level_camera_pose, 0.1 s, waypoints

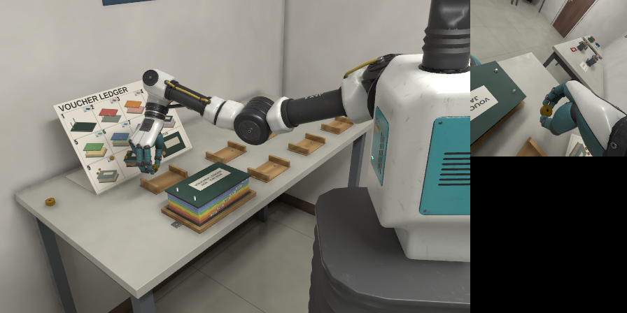R -245 525 980, 0 100 0, -41 0 -91, 20, tips 15 29 124, 24 64 125, 7 65 125, -11 43 56, -22 42 51. Base. Camera 651, -1 45 89, 100 2 0
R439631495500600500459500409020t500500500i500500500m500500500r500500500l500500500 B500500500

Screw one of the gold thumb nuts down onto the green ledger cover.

R439630494500600500458500409006t501514496i499492498m500494497r501499501 B456535497
